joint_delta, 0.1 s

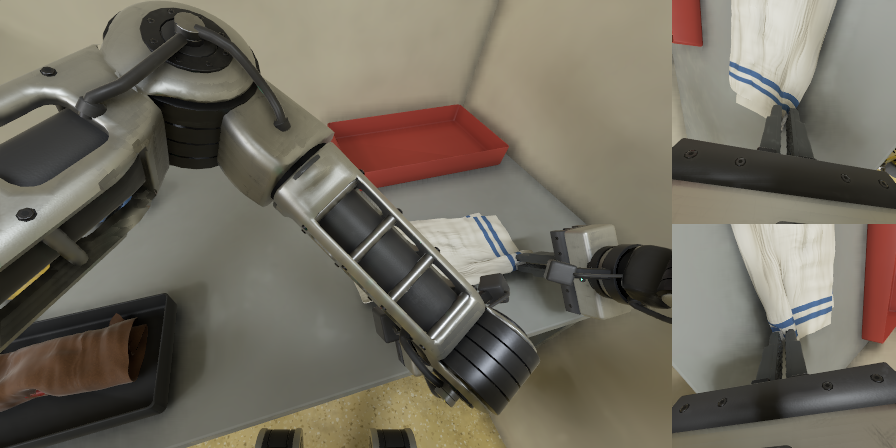R joints 94 95 -123 135 -142 38 -42, 379 -313 23, 62 17 -77, 74 19 64, 6. L joints 97 -20 -116 108 -115 94 57, 317 -75 24, 62 17 -77, -74 -20 -64, 8. Torso joints 346. Base. Head 0 49. Camera 118 0 416, 66 0 -75, 0 -100 0

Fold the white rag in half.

R500500500500500500500502 L500499499500499501502501 B500500500 E500501
